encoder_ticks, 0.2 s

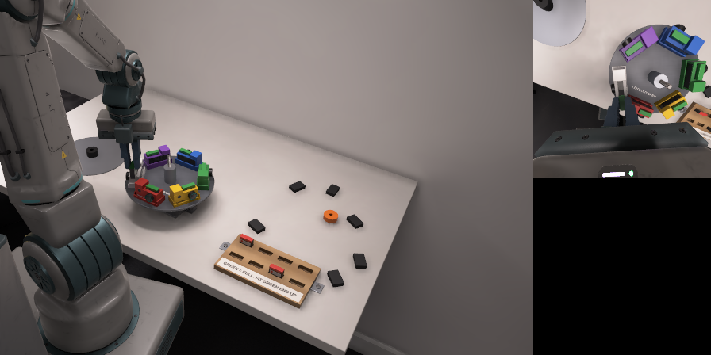R joints -68 12 -59 131 13 44 -16, 397 78 134, 0 -3 -100, 28 -96 3, 9. Torso joints 486. Camera -363 -355 759, 78 14 -61, 23 -97 8
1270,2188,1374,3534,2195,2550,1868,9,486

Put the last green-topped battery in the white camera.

1336,2217,1405,3488,2251,2617,1801,0,486
